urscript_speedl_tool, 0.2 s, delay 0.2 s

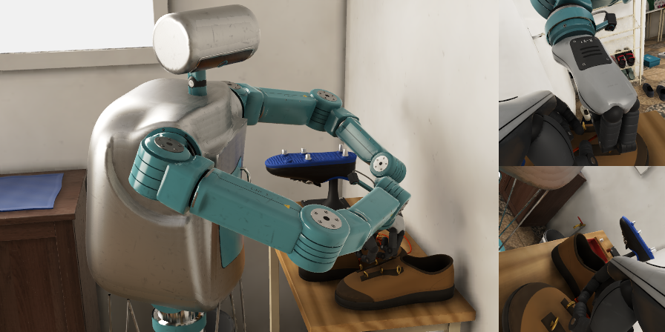R 247 723 1416, 13 99 5, -39 0 92, 0, tips 18 39 106, 19 51 108, 7 44 67. L 275 718 1426, -40 90 -19, -40 1 91, 4, tips 18 -33 107, 18 -61 108, 7 -44 74. Base. Camera 817, -1 32 95, 100 2 0

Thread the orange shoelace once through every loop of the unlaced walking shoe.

speedl(in_tool([0.000, 0.000, 0.000, 0.00, 0.00, 0.00]), a=5) # right
rq_move(255) # right
set_thumb([0.000, 0.000, 0.000]) # right
set_index([0.000, 0.000, 0.000]) # right
set_middle([0.000, 0.000, 0.000]) # right
speedl(in_tool([0.009, 0.000, 0.023, 0.00, 0.01, 0.02]), a=5) # left
rq_move(245) # left
set_thumb([0.000, 0.000, 0.000]) # left
set_index([0.000, 0.000, 0.000]) # left
set_middle([0.000, 0.000, 0.000]) # left
set_base([0.000, 0.000, 0.00])
